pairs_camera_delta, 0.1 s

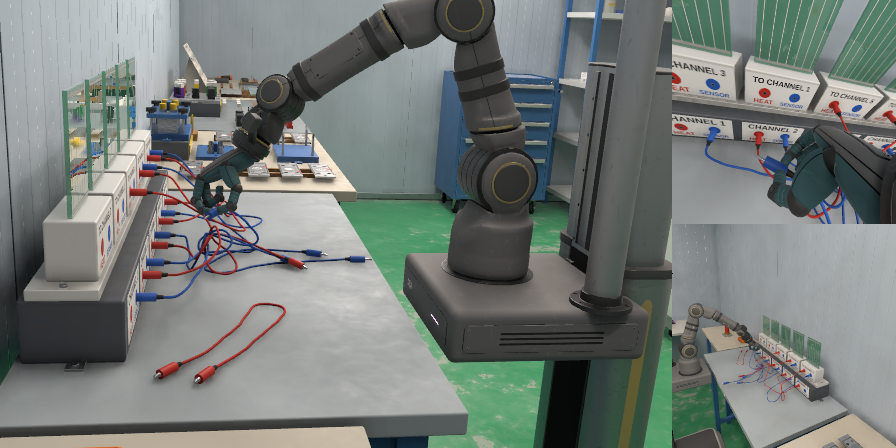R -191 -11 1201, 0 98 -21, -93 8 36, 2, tips 14 29 90, 15 48 92, 5 38 53. Base. Camera 439, 5 -96 -26

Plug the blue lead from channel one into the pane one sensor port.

position x=-37 y=-14 z=+8 rotation rx=-0.5 ry=+23.2 rz=+6.3 grip=-2 thumb thumb_x=+2 thumb_y=+15 thumb_z=-8 index index_x=+3 index_y=-15 index_z=-9 middle middle_x=+0 middle_y=+0 middle_z=+0 | base forward=+0 left=+0 turn_left=+0.0
